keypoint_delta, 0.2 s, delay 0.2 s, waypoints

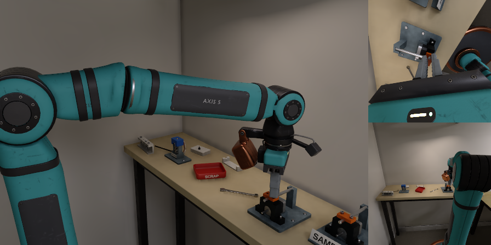R 222 437 778, 0 100 0, -38 0 -92, 11. Camera 526, 0 31 95, 100 1 0

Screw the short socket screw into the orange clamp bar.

R501501500486499491511499509
